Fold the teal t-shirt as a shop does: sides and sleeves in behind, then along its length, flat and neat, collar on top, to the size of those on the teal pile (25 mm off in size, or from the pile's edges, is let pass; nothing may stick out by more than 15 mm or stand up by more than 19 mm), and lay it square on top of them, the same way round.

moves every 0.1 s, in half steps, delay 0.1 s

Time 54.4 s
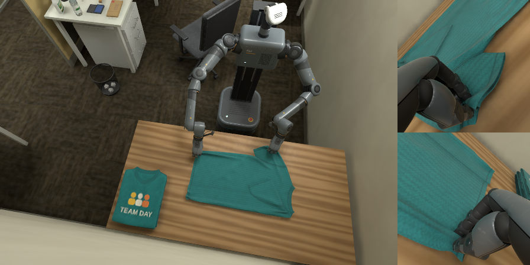C566 R498889383500600499483499402002t516534625i524551625m506552626r487551621e498813490 L622887390500600500540500592001t516464624i524445625m506448625r487452621e690839481

Rt505536485i498481491m500490495 Lt501498499i499507499m500501499
Rt505539482i498480490m500489494 Lt501488497m500505498
Lt503475491i499513495m500509496
Lt505464484i498519491m500512494
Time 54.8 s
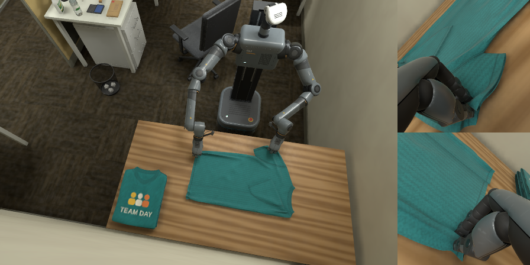C566 R498889383500600499483499401000t516535624i524551625m506552625r487548621e497813490 L622887390500600499540501592000t516464625i524448625m506449626r487453621e690839481

Lt506461481i498521490m500513493
hold
Lm500514493
L503510499
hold
hold
L502510501
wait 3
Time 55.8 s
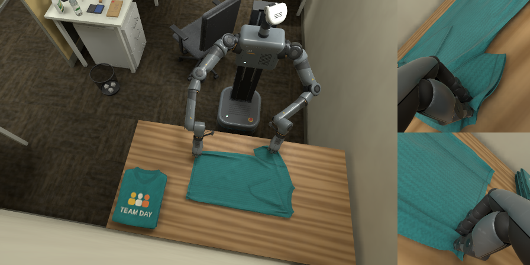C566 R498889383500600499483499401000t516536624i524552625m506552625r487548621e497813490 L622887390500600499540501592000t516463625i524448625m506449626r487453621e690839481

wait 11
Ri498477489
hold
hold
hold
R499508502 L504508501
R499502504 L505504504
R500494506 L507494509
R502484511 L508484513502500501500
R505476517 L508478520502502501500
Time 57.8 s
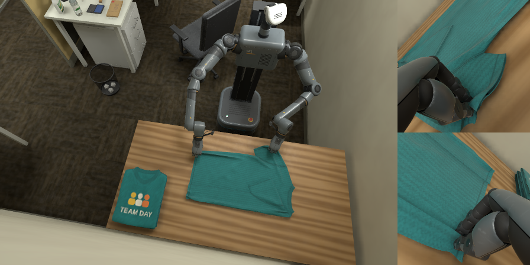C566 R498889383500600500483500401000t516536624i524551625m506552626r487548621e496812491 L623887391500600500540500592000t516462625i524448625m506449626r487453621e692839482

R503476520 L510478525
R503486522502498501500 L513486530
R504492525 L513492530
R507496528501500498500 L510496531500502500500
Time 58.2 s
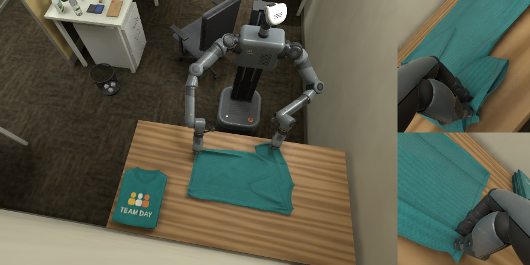C566 R498884388499600500483500401000t516536624i524551625m506552626r487548621e491808494 L625883396500600501540499591000t516462625i524448625m506449626r487453621e696837485

R506496530 L511496534
R506496532 L510496538502502501500
R505496534 L512496538502502501500
R504498536 L512498538
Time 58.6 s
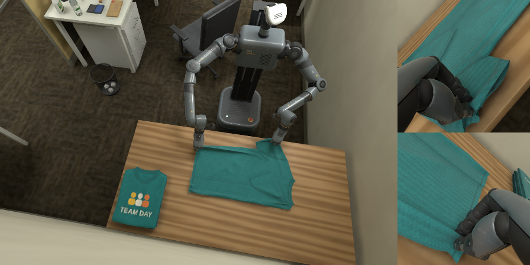C566 R500883394500600500483500401000t516536624i524551625m506552626r487548621e487804499 L627882403500600501542499591000t516462625i524448625m506449626r487453621e701837490

R506500538 L511498540500502500500
R507498541 L511498542
R507498541 L513498543500502500500
R506498542 L512498544500504500500
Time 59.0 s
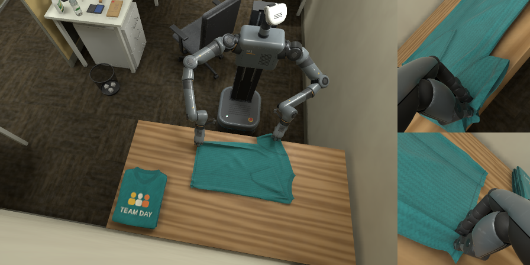C566 R501883402500600500483500401000t516536624i524551625m506552626r487548621e482801505 L630881412500600501543499590000t516462625i524448625m506449626r487453621e706836496

R507500545 L511498546
R507500545 L511498548502502501500
R507500545 L509500548502504501500
R507500541502500501500 L509500541
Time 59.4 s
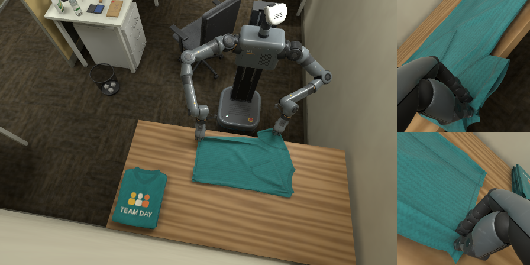C566 R503883412500600500483500401000t516536624i524551625m506552626r487548621e478798511 L632881422500600501545499589000t516462625i524448625m506449626r487453621e711833503

R507500534 L507500534e518484521
R505500523 L504500525
R502500513 L504500514501502498500
hold
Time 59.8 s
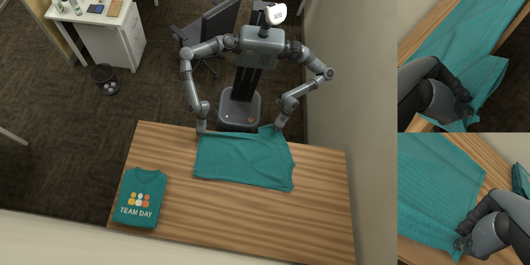C566 R504883419500600500483500401000t516536624i524551625m506552626r487548621e476795516 L633881430500600501546499589000t516462625i524448625m506449626r487453621e715830508

L501500503500500500500
R500500500
hold
hold
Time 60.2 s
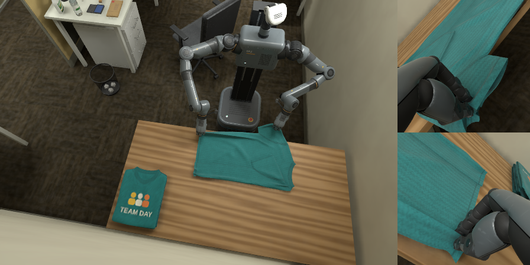C566 R504883420500600501483500401000t516536624i524551625m506552626r487548621e476795517 L633881431500600501547499588000t516462625i524448625m506449626r487453621e716830509

hold
L501496498
R499496497 L499488496
R499494496503500499500 L498476489498498499500
R499492496505500498500 L497466484498496499500
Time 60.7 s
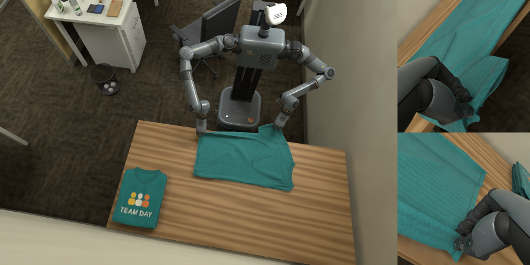C566 R504882419500600501483501401000t516536624i524551625m506552626r487548621e476795516 L633879430500600501546499589000t516462625i524448625m506449626r487453621e716830508

R500490494507500498500 L495458479500494500500
R501490492507500498500 L494456475500492500500
R499492491507500498500 L494458470500492500500
R499494491507500498500 L492460468500492500500
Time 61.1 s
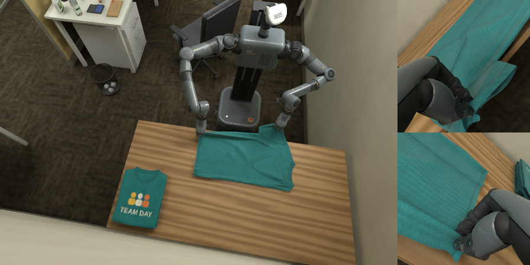C566 R504881418501600506483506402000t516536624i524551625m506552626r487548621e477795515 L632870425500600500542500591000t516462625i524448625m506449626r487453621e714829503

R497494490507500498500 L492464463500492500500
R499494491507500498500 L492466461498492499500
R499496491507500498500 L491468459498490499500
R500496489506500500500 L491472459500488500500
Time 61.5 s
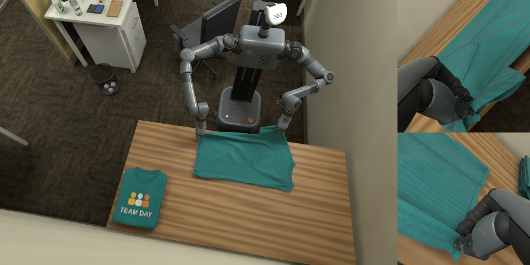C566 R504879416503599511483512402000t516537624i524552625m506552626r487548621e478796512 L631862417500600500536500593000t516462625i524448625m506449626r487453621e711828496

R497496490506500500500 L493478459500488500500
R499498491506500500500 L492482461500490500500
R499500496504500499500 L495486473500494500500
R499500497 L497492484498496499500
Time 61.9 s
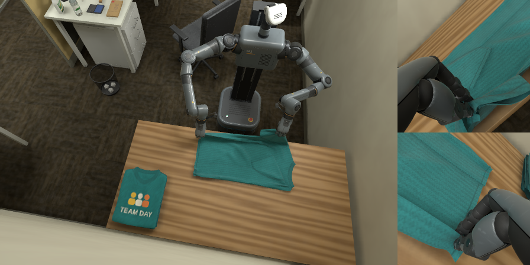C566 R503879414503599516483517403000t516537624i524552625m506552626r487548621e479797510 L629858408500600500528500596000t516462625i524448625m506449626r487453621e706829488

R500500500 L500496494
hold
L500500500
hold
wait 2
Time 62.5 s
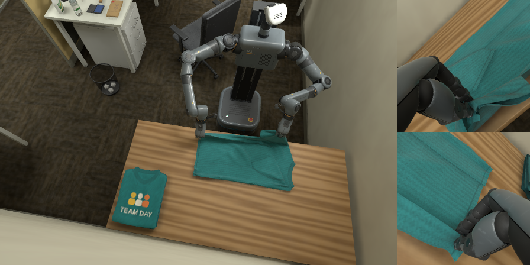C566 R503879414503599517483517403000t516537624i524552625m506552626r487548621e479797509 L629857407500600499527501596000t516462625i524448625m506449626r487453621e704829487

hold
R499500502 B501500500
R501500504 B502500500
R501500509 B504500500
R502500513 B506500500
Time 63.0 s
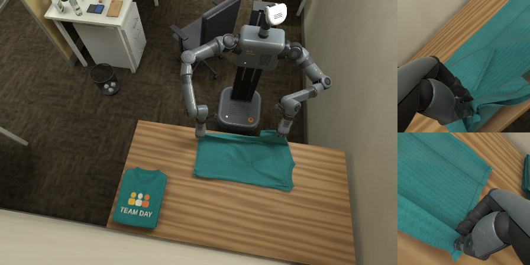C566 R503879414503599516483517403000t516537624i524552625m506553626r487548621e479797509 L629857406500600499527501596000t516462625i524448625m506449626r487453621e704829486

R501500515 B508500500
R503500516 B509500500
R504500518 B510500500
R505500523 B512500500
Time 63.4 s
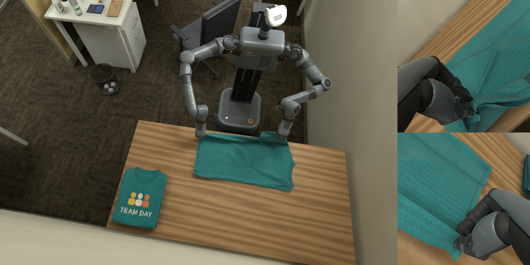C566 R503879414503599516483517403000t516537624i524552625m506553626r487548621e478796508 L628857403500600499527501596000t516462625i524448625m506449626r487453621e704829483

R503500527 B513500500
R503500527503500499500 B514500500
R505500529 B515500500
R506500530 B516500500
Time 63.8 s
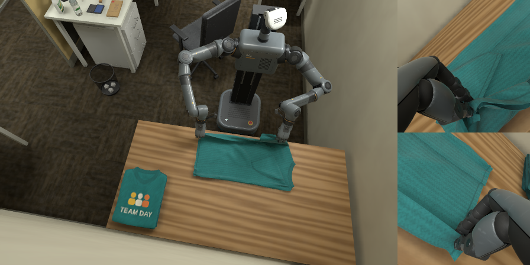C566 R503879414503598517483517403000t516537624i524552625m506553626r487548621e475794507 L627857397500600499527501596000t516462625i524448625m506449626r487453621e703829478

R504500531 B516500500
R503500533 B516500500
R505500534 B516500500
R506500532 B516500500
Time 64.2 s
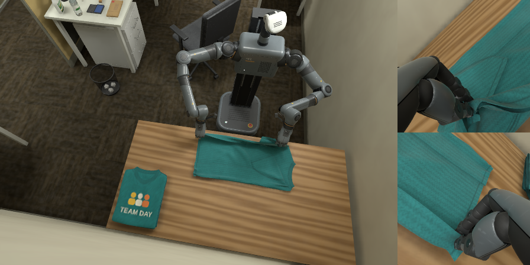C566 R503879414503598517483517403000t516537624i524552625m506554626r487548621e472792504 L626857390500600499527501596000t516462625i524448625m506449626r487453621e702829471

R506500530 B516500500
R505500529 B516500499
R505500529 B515500499
R505500529 B514500500
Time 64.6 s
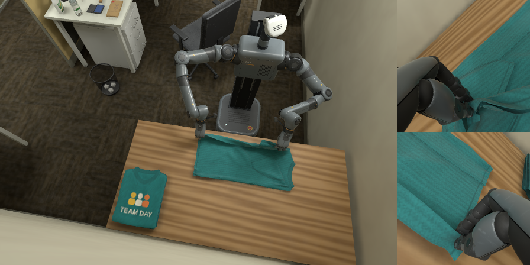C566 R503879414503598517483517403000t516537624i524552625m506554626r487548621e470790502 L625857383500600499527501596000t516462625i524448625m506449626r487453621e701829464

R503500527 B512500500
R505498523 B511500500
R503498520 B510500500
R502500518 B509500500
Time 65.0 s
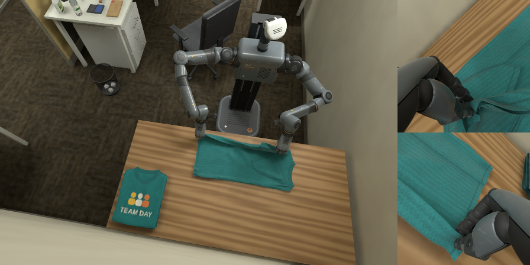C566 R503879414503598517483517403000t516537624i524552625m506554626r487548621e468788501 L624857378500600499527501596000t516462625i524448625m506449626r487453621e700829458

R502500513 B508500500
R502500511 B506500500
R501500509 B504500500
hold
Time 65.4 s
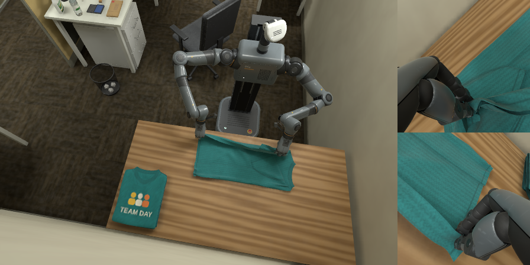C566 R503879414503598517483518403000t516537624i524552625m506554626r487548621e467787500 L623857375500600499527501596000t516462625i524448625m506449626r487453621e699829455

hold
hold
hold
hold
hold
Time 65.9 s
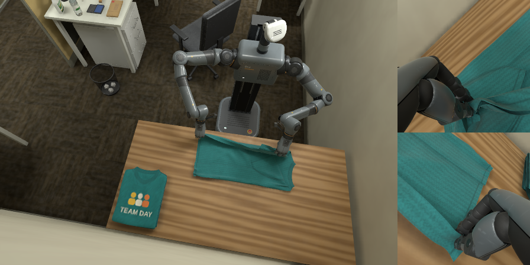C566 R503879414503598517483518403000t516537624i524552625m506554626r487548621e467787500 L623857375500600499527501596000t516462625i524448625m506449626r487453621e699829455

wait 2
R501500498502500501500 L499502496502498501500
R499500496504500499500 L498504489503496499500
R499500491507500498500 L495510479505492498500
R498502489511500498500 L493516472510488497500
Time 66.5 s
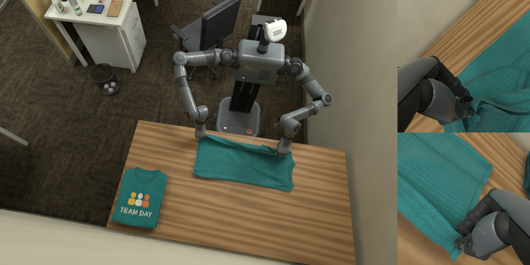C566 R503879414504598519483520403000t516537624i524552625m506554626r487548621e467787499 L623858373501600501525499597000t516462625i524448625m506449626r487453621e698829454

R496502486513500498500 L491522465511486498500
R499504485516498497500 L492526461513486498500
R499504485516498497500 L492528461514486496500
R498504487516500497500 L492530463514486496500
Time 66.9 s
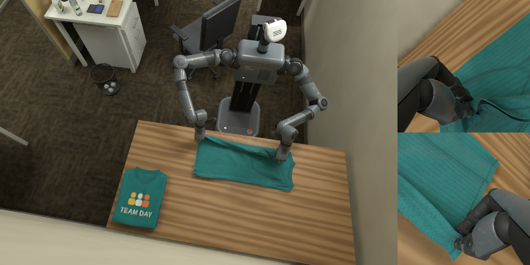C566 R502880411505595530484530406000t516537624i524552625m506554626r487548621e468790494 L622863366501599511515489598000t516462625i524448625m506449626r487453621e691831447

R498506489516500497500 L493532466513486498500
R500508489516500497500 L493536466515486499500
R500508489516500497500 L495540466515488499500
R500510489516500497500 L494544470515488499500
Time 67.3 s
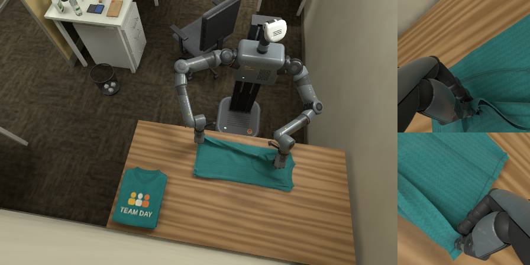C566 R502881409507591541485542411000t516537624i524552625m506554626r487548621e470793487 L620870358501597523504477597000t516462625i524448625m506449626r487453621e681831440

R499510491515500499500 L494540475513490498500
R499510496513500498500 L497534478511492500500
R499506497509500499500 L498526487508494501500
R499504497504500499500 L498516493506496500500
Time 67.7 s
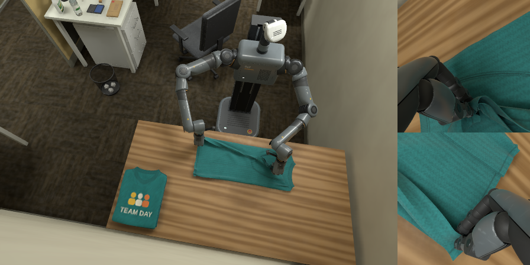C566 R502883408509586551486552416000t516537624i524552625m506554626r487548621e472796482 L619879353499595533497467594000t516462624i524449625m506449626r487453621e672831435

L499506496
hold
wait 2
L502500501
hold
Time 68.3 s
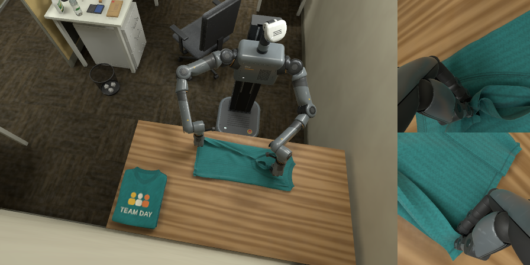C566 R502883407509585552486553416000t516537624i524552625m506554626r487548621e473797480 L619880353499594534496466594000t516462624i524449625m506449626r487453621e670831434

hold
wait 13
R500500494504500499500 L500500500
R498500487507500498500 L501502498502500501500
R497502480510500497500
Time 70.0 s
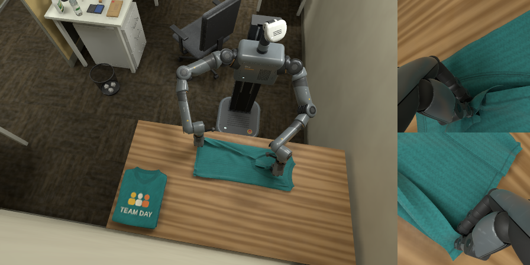C566 R502883406509584554486554417000t516537624i524552625m506554626r487548621e473797480 L619880353499594534496466594000t516462625i524449625m506449626r487453621e670831434

R496502475511500498500 L499502496504500499500
R497500478511500500500
R498500482509500499500 L501502498
R499500491
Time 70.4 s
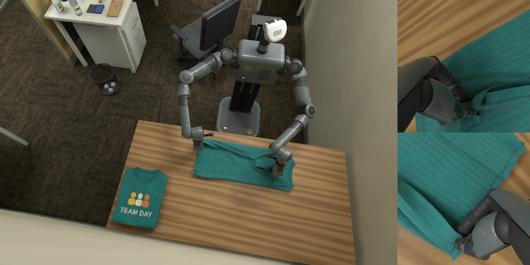C566 R501883402510579560487561422000t516537624i524552625m506554626r487548621e477800473 L619881352499593537496463593000t516462624i524449625m506449626r487453621e668831434

hold
hold
L500500500502500501500
hold
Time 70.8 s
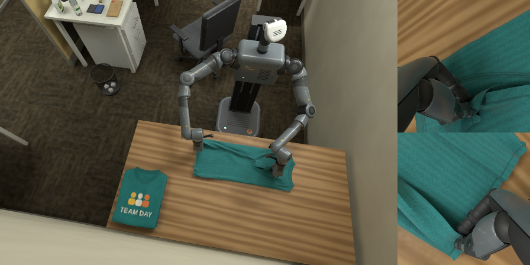C566 R501883401511579561487562422000t515537624i524552625m506554626r487548621e478801471 L619881352499593537496463593000t516462624i524449625m506449626r487453621e668831434

Ri498477489
Rt504525489i499486494m500494495r499506501 Lt504473488i499512495m500506496r499493501
Rt502499498i501508500m500510498r498521502 Lt502500498i501491500m500487499r498483502
Rt501476501i503527500m500522500r497530501 Lt501523500i503473500m500472499r497465501
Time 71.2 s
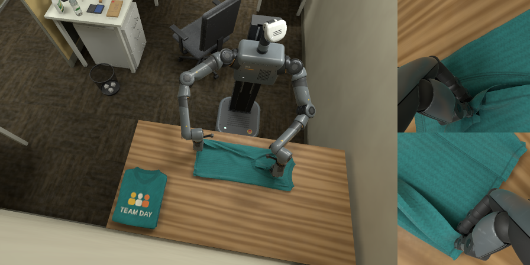C566 R501883401511579561487562422000t516538623i524553626m506555626r487551622e478801472 L619881352498593537496462593000t516462624i524448625m506448626r487449622e668831433

Rt501469501i503529499m500526500r497529499 Lt501531500i503470499m500470499r498474500
Rr498517498 Li502477499r499486498
Rt500489499i501510499m500510499 Lt500512499i501490499r499494498
Rt500498499 Lt500503500i500498500
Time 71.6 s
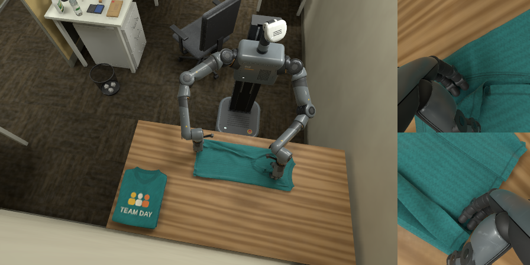C566 R501883401511579561487562422055t517510624i527582625m506582625r484583621e478801472 L619881352498593537496462593056t517489624i527417625m506417625r484420622e668831433

Ri500501500
Lt500499500
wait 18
R500498500496500501500 L500498500496500501500
R500496500491500501500 L499496502492500499500
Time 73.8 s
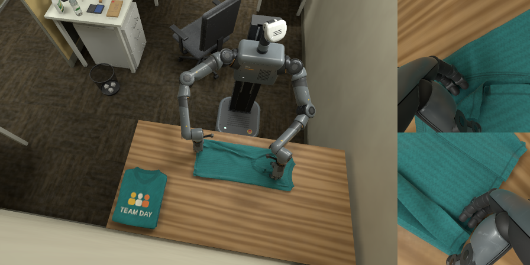C566 R501883401511579561487562422058t517510623i527584625m506584625r484584621e478801472 L619881352498593537496463593057t517490624i527417625m506416625r484417621e668831433

R500494500484500503500 L501494504487500500500
R502492501477500505500 L501494504481500500500
R502488501470500506500 L501492504475498500500
R502486501464500506500 L500492506470498500500
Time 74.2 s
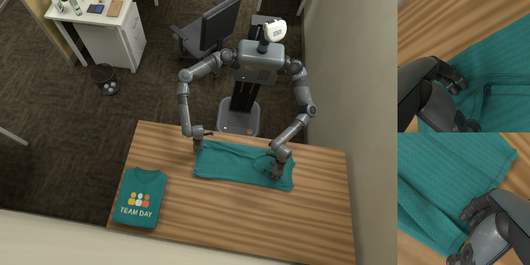C566 R501883401509585552486552416058t517510623i527584625m506584625r484584621e475799476 L619880352499596528496472596057t517490624i527417625m506416625r484417621e672833436

R503486503462500506500 L499490508470500500500e536510525
R503488503464500506500 L499492508471500498500
R503490503466500507500 L497494508473500499500
R503492503468500506500 L498496506477500500500
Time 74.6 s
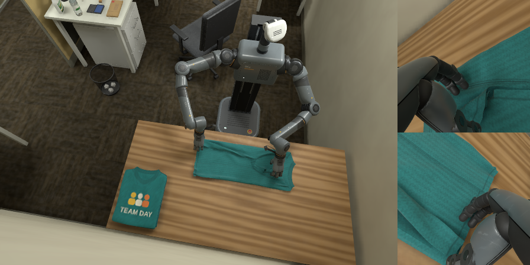C566 R501880400504596526484526405058t517510623i527584625m506584625r484584621e470794486 L619878352500600506495494600057t517490624i527417625m506416625r484417621e679835441

R504494506471500505500 L500496506478500501500
R504496506475500504500 L499498508481500500500
R505496504477500505500 L498500506484500498500
R503496503478500503500 L499502504485500499500
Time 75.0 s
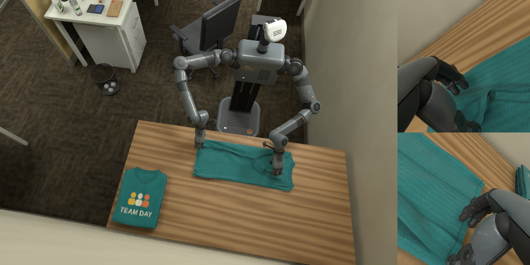C566 R502879400500600504484504401058t517510623i527584625m506584625r484584621e468791493 L619877353500599489495511599057t517490624i527417625m506416625r484417621e683838446

R503502503480500503500 L499504504489500500500
R505504504482500504500 L498506506491500501500
R506510506484500503500 L499508504492500499500
R507512505484500503500 L499514504492500499500
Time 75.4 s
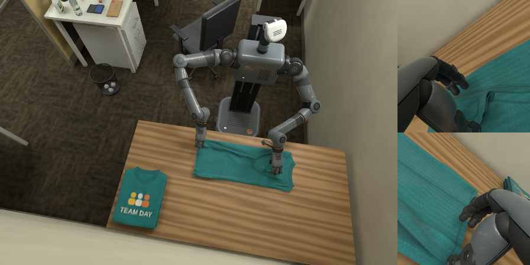C566 R503879400498599488484488402058t517510623i527584625m506584625r484584621e467791497 L618878354500598480495520598057t517490624i527417625m506416625r484417621e684840449

R505516504486500504500 L499516504494500500500
R506516502489500502500 L499516504494500500500
R506512502491500501500 L499514502
R504510501493502502500 L500510500
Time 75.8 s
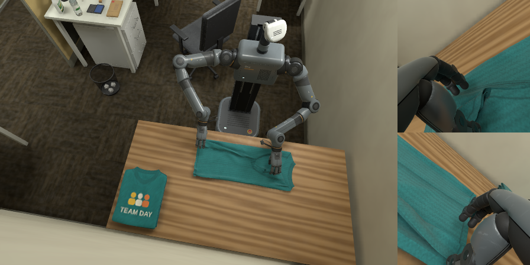C566 R504882401496597478484477404058t517510623i527584625m506584625r484584621e467793498 L618881354501597475496525597057t517490624i527417625m506416625r484417621e684842451

R503508499e502500494 L501504498498500499500
R500504494 L502502494
R498502489 L501500485
R496502486 L501500479
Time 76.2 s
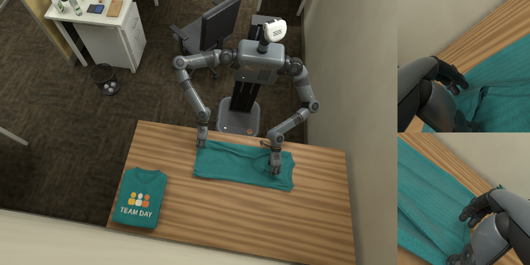C566 R505883400495597474484474405058t517510623i527584625m506584625r484584621e467794497 L618882354501596474496526596057t517490624i527417625m506416625r484417621e684843451

R496502482 L500500477
R495502477 L501500473e491490484
R496502475 L500500470
R497502478 L499500472
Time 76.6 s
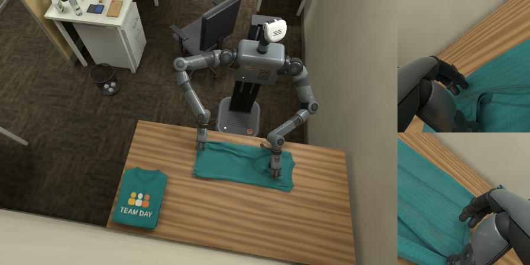C566 R504884396495597475484474405058t517510623i527584625m506584625r484584621e468796494 L618882349501596474496526596057t517490624i527417625m506416625r484417621e682842449

R497502480t500500501 L499500474
R497502480 L502500475
R496504482 L500502477
R497502484t500501500 L500502477
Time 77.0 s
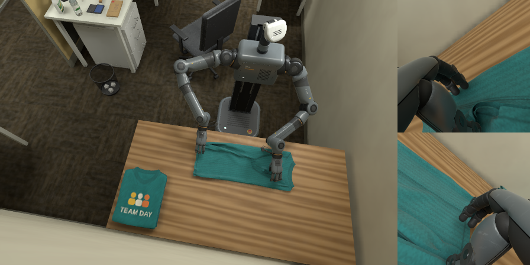C566 R503884391495597475484475405058t517509624i527584625m506584625r484584621e469797491 L619882343501597474495526596057t517490624i527417625m506416625r484417621e679841446

R498502489 L501502485
hold
hold
hold
